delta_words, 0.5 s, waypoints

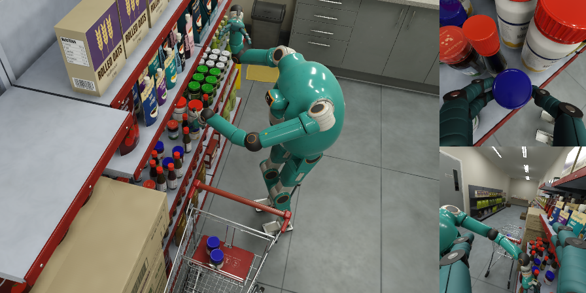R 108 1083 1708, -6 7 -100, -98 -20 5, 126, tips 0 -75 146, 12 74 147, -12 74 147. L -89 1580 1590, -30 83 46, 83 0 55, 52, tips 0 35 145, 12 -35 147, -12 -33 147. Base. Camera 2412, 2 74 68, 100 -3 0

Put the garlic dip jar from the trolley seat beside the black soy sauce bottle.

R up 1 tipaway 0 L down 2 tipaway 0 open 13t500507500i500493500m500492500 B500500500
